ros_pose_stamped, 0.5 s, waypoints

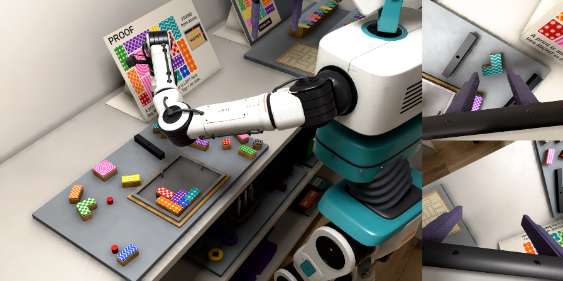R 498 -82 263, 1 1 -100, 26 97 1, 128. L 539 316 76, 0 0 -100, 81 -59 0, 59. Base. Camera -518 945 992, 61 -47 -63, -61 -79 0
right_pose: {position: {x: 0.4981, y: -0.0824, z: 0.2629}, orientation: {x: 0.131, y: 0.991, z: 0.004, w: 0.006}}
right_gripper: {position: 0.1280}
left_pose: {position: {x: 0.5395, y: 0.3158, z: 0.0761}, orientation: {x: -0.892, y: -0.452, z: 0.000, w: 0.000}}
left_gripper: {position: 0.0594}
base: {forward: 0.0000, left: 0.0000, turn_left: 0.000}

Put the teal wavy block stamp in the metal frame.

right_pose: {position: {x: 0.4982, y: -0.0833, z: 0.2629}, orientation: {x: 0.132, y: 0.991, z: 0.004, w: 0.006}}
left_pose: {position: {x: 0.5396, y: 0.3154, z: 0.0450}, orientation: {x: -0.893, y: -0.450, z: -0.003, w: -0.001}}
